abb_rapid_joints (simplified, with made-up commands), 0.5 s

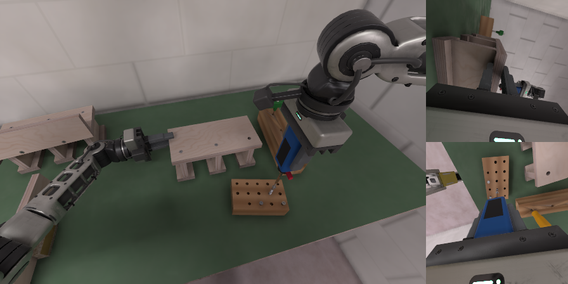R joints 98 49 -94 128 -84 89 -21, 336 -157 236, 0 0 -100, 99 16 0, 42. L joints 18 31 -23 71 -49 64 -12, 488 136 107, 31 -95 0, 0 0 100, 18. Torso joints 466. Base. Head 0 50. Camera 117 0 534, 64 1 -77, 1 -100 0
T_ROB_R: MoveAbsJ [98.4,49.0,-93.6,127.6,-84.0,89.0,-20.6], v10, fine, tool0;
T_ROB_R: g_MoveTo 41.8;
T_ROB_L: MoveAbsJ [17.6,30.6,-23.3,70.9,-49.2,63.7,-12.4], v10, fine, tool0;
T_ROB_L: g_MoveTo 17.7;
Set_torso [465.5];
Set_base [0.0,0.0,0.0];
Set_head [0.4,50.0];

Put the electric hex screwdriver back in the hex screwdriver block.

T_ROB_R: MoveAbsJ [105.9,44.2,-89.8,116.7,-74.7,95.0,-16.4], v150, fine, tool0;
T_ROB_R: g_MoveTo 31.6;
T_ROB_L: MoveAbsJ [17.6,30.4,-23.4,70.0,-49.4,64.1,-12.9], v10, fine, tool0;
T_ROB_L: g_MoveTo 0.4;
Set_base [-0.1,0.0,0.0];
Set_head [0.6,50.0];
